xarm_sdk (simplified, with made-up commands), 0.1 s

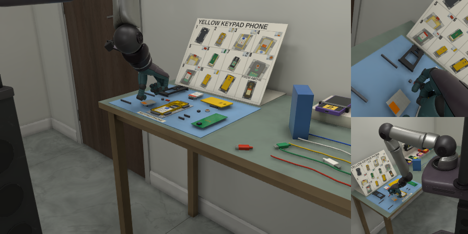R 446 -66 26, 1 8 -100, 99 -16 0, 28, tips 16 17 107, 16 76 108, 6 44 74, -10 40 66, -21 39 59. Base. Camera -418 -607 366, 82 43 -37, 46 -89 -2
arm.set_servo_cartesian([446.2, -66.1, 26.0, 180.0, -4.7, 80.5])
arm.set_gripper_position(245)
arm.move_thumb(15.8, 17.3, 106.7)
arm.move_index(16.0, 76.4, 107.9)
arm.move_middle(6.3, 43.6, 74.0)
arm.move_ring(-10.1, 40.4, 65.8)
arm.move_little(-21.2, 39.2, 59.3)
base.move(0.0, 0.0, 0.0)

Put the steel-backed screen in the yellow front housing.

arm.set_servo_cartesian([451.7, -53.9, 25.4, 179.9, -4.0, 64.4])
arm.set_gripper_position(244)
arm.move_thumb(15.8, 17.2, 106.6)
arm.move_index(15.7, 76.5, 107.9)
arm.move_middle(6.3, 43.7, 73.8)
arm.move_ring(-10.1, 40.4, 65.9)
arm.move_little(-21.6, 39.3, 58.5)
base.move(-0.2, -0.1, 0.0)
